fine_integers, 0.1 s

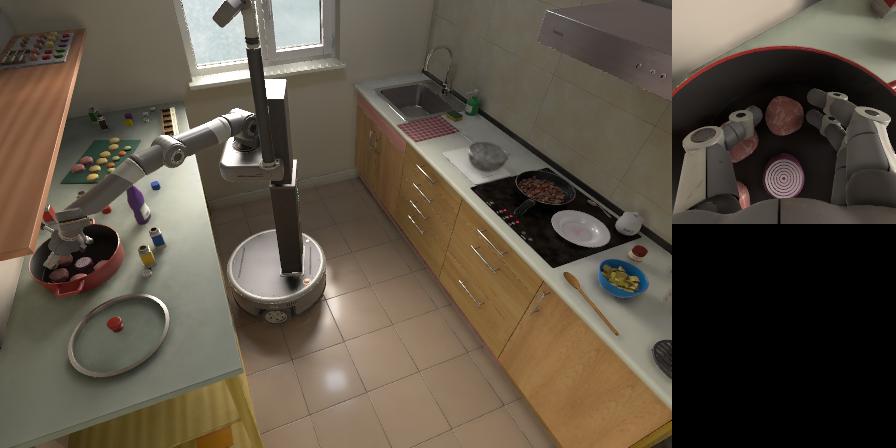R 682 578 38, 57 -15 -81, -27 -96 -1, 61, tips 0 -42 176, 30 38 177, 0 42 179, -30 107 170. Base. Camera -294 1589 1122, -3 -73 -68, -100 4 0
68184,57845,3798,28886,-4075,9403,6073,0,-4241,17584,3034,3837,17746,0,4162,17865,-3034,10707,16957,0,0,0

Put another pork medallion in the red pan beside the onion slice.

68205,57863,3827,28899,-4088,9422,6277,0,-4384,17587,3034,4137,17846,0,4226,17870,-3034,12361,15764,10,0,4
